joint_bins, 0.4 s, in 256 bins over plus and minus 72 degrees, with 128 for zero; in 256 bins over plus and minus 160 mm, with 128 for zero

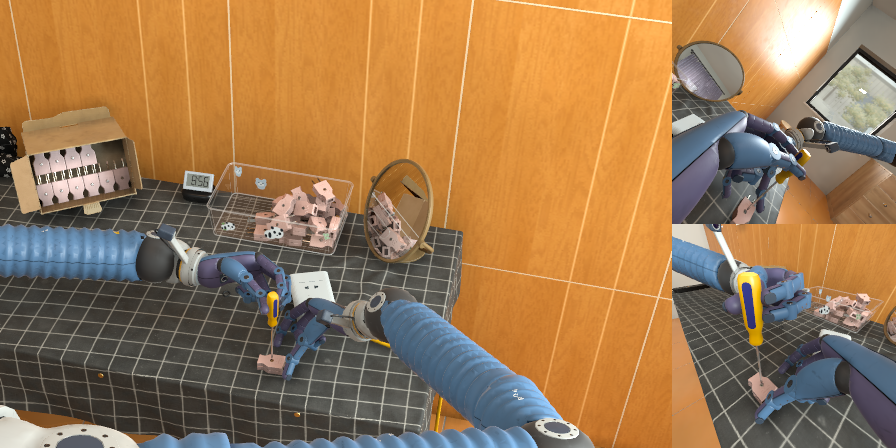R joints 80 66 -94 100 127 -33 -12, 676 -294 628, -31 56 -77, 88 47 -1, 37, tips 15 4 144, 15 78 142, 6 35 80, -9 31 70. L joints 77 17 -91 80 -2 33 156, 669 -271 749, -69 -72 -1, -72 69 -3, 13, tips 17 -27 145, 24 -55 142, 7 -54 142, -9 -29 61. Torso joints 217. Camera -521 -616 1936, 76 15 -64, 22 -97 3

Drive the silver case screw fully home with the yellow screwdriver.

128 128 128 128 128 128 128 81 128 128 128 128 128 128 128 128 128 128 128 128 109 137 146 154 129 78 114 0 128 128 128 128 128 128 128 128 128 128 128 128 128
